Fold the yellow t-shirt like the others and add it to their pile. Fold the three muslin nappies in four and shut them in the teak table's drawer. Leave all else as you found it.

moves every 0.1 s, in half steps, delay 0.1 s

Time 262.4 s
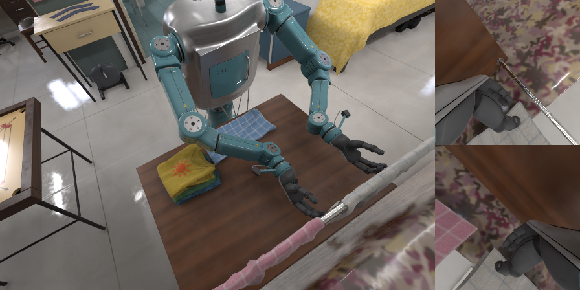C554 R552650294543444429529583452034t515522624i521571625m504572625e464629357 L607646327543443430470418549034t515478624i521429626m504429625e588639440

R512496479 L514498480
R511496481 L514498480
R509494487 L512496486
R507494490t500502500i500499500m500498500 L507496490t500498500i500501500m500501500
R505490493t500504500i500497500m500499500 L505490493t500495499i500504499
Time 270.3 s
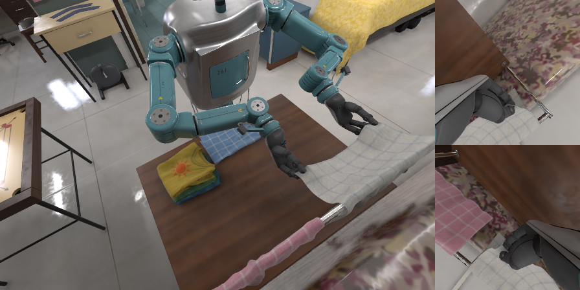C554 R541623311549468419517595472000t517543622i522556625m504557624e447611347 L597622345549467419483405528000t515456622i522446625m504446624e602627447

R482454529505500503500 L482456529
R482452526 L482454529502500501500
R482450526 L482454526
R483448527 L483454527
R483450527 L483454527
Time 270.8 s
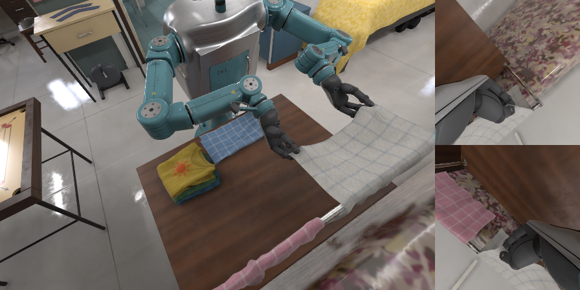C554 R536611318550471418515596475000t517543622i522556625m504557624e445604346 L592610352549471418485404525000t515456622i522446625m504447624e604622448

R482454526 L483456527
R481460528 L481460528
R481464531502500501500 L480466530502500501500
R480468532508500506500e500470500 L480470530508500506500
R480472532514500507500e502466501 L480472532513500509500
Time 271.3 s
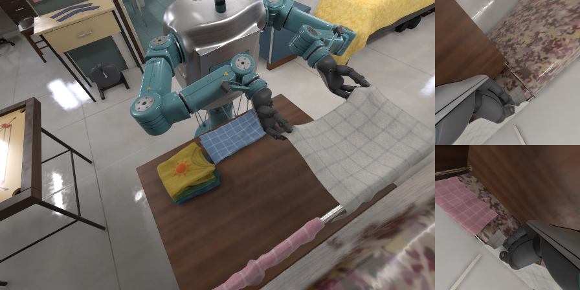C554 R532600326550472418514596476000t517543622i522556625m504557624e443598346 L588600360550472418485404524000t515456622i522446625m504446624e605617447

R481476531516500509500 L480476532516500511500
R481478531515500510500 L480478530516500511500e497468483
R481480531515500510500 L481480528516500509500e501460488
R482482529515502510500 L482484529514498507500e505454493
R483486527513502509500 L483486527512498508500e505454496
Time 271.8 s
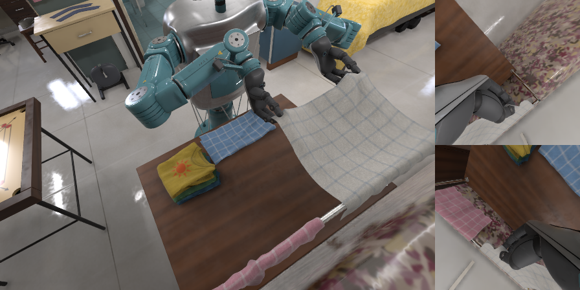C554 R527595334552488415506599490000t517543622i522556625m504557624e444591346 L582595368551488415494401510000t515456622i522446625m504447624e605609443

R486488524513500506500 L486488524512500508500e504456501
R485492521511500505500 L485490521512500508500e503464499
R486494520508500506500e498478503 L486492520508500506500e500472500
R492496512 L492496512505500503500
hold
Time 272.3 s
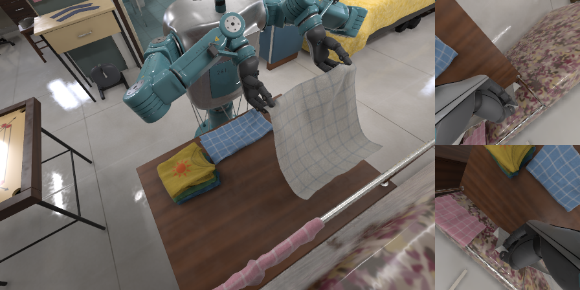C554 R523593340552499415500600499000t517543622i522557625m504557624e445586347 L579593374552499415499400501000t515456622i522446625m504447624e606599443

hold
hold
L500500500
hold
hold
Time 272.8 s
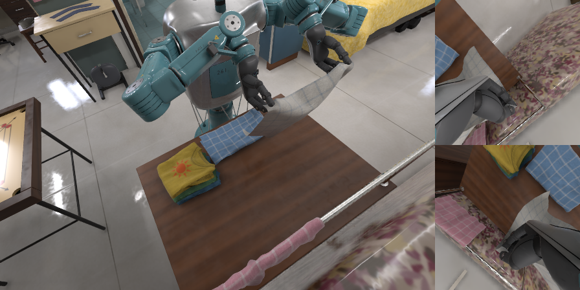C554 R523592340552500415500600500000t517543622i522556625m504557624e444585347 L579593375552500415500400500000t515456622i522446625m504447624e606598443

hold
hold
hold
hold
hold
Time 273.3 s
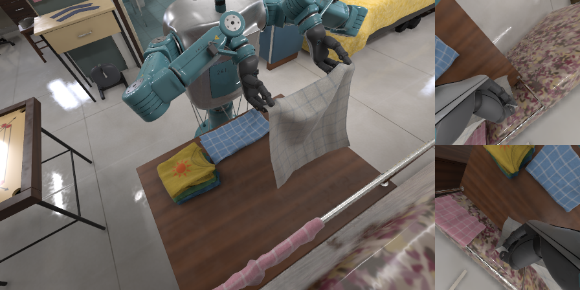C554 R523592340552500415500600500000t517543622i522556625m504557624e444585347 L579593375552500415500400500000t515456622i522446625m504447624e606598443

hold
hold
hold
hold
hold
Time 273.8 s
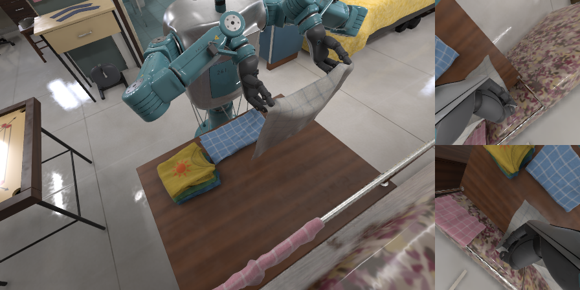C554 R523592340552500415500600500000t517543622i522556625m504557624e444585347 L579593375552500415500400500000t515456622i522446625m504447624e606598443

hold
hold
hold
hold
hold
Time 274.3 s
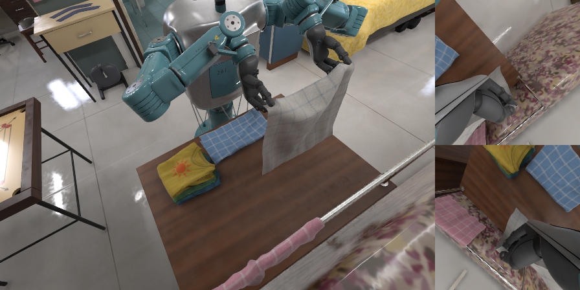C554 R523592340552500415500600500000t517543622i522556625m504557624e444585347 L579593375552500415500400500000t515456622i522446625m504447624e606598443

hold
hold
hold
hold
hold
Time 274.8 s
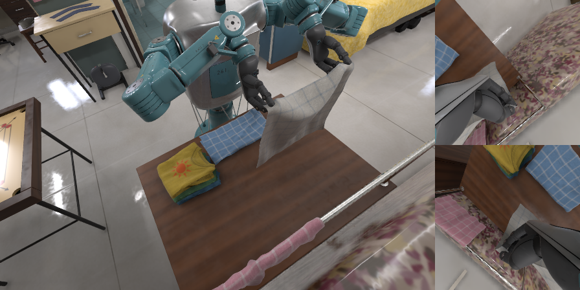C554 R523592340552500415500600500000t517543622i522556625m504557624e444585347 L579593375552500415500400500000t515456622i522446625m504447624e606598443

hold
hold
hold
hold
hold
